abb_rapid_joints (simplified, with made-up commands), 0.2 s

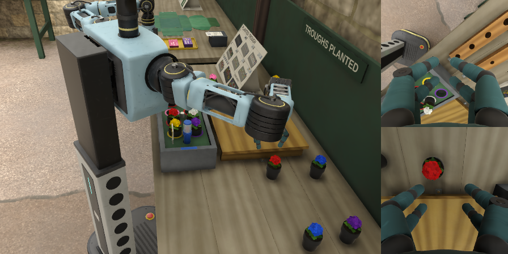R joints 100 80 -113 118 -95 77 67, 398 -339 144, 1 1 -100, -88 48 0, 62, tips 18 -39 131, 19 39 131, -19 39 131, -19 -39 131. L joints 98 98 -89 129 -86 97 53, 334 377 251, 0 0 -100, 93 37 0, 16, tips 18 16 131, 19 -16 131, -19 -16 131, -19 16 131. Torso joints 745. Base. Camera -383 -895 862, 49 64 -59, 80 -59 2
T_ROB_R: MoveAbsJ [99.6,79.7,-113.1,117.8,-95.0,76.5,67.1], v10, fine, tool0;
T_ROB_R: g_MoveTo 62.3;
T_ROB_R: Set_thumb [18.2,-39.1,130.9];
T_ROB_R: Set_index [18.6,39.4,131.5];
T_ROB_R: Set_middle [-18.6,38.9,131.1];
T_ROB_R: Set_ring [-18.6,-39.1,131.4];
T_ROB_L: MoveAbsJ [97.7,98.0,-89.5,129.2,-85.5,96.9,53.1], v10, fine, tool0;
T_ROB_L: g_MoveTo 16.2;
T_ROB_L: Set_thumb [18.5,16.2,130.7];
T_ROB_L: Set_index [18.6,-16.2,131.5];
T_ROB_L: Set_middle [-18.6,-16.3,131.2];
T_ROB_L: Set_ring [-18.6,16.1,131.2];
Set_torso [745.1];
Set_base [0.0,0.0,0.0];

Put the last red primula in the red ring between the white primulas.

T_ROB_R: MoveAbsJ [96.7,81.2,-114.1,111.1,-95.6,73.2,59.4], v200, fine, tool0;
T_ROB_R: Set_thumb [18.2,-39.0,130.9];
T_ROB_R: Set_index [18.6,39.7,130.9];
T_ROB_R: Set_middle [-18.6,38.5,131.1];
T_ROB_R: Set_ring [-18.6,-39.7,131.3];
T_ROB_L: MoveAbsJ [97.7,97.9,-89.5,129.2,-85.6,96.9,53.1], v10, fine, tool0;
T_ROB_L: g_MoveTo 16.4;
T_ROB_L: Set_thumb [18.4,16.3,130.6];
T_ROB_L: Set_index [18.6,-16.1,131.5];
T_ROB_L: Set_middle [-18.6,-16.4,131.1];
T_ROB_L: Set_ring [-18.6,16.6,131.2];
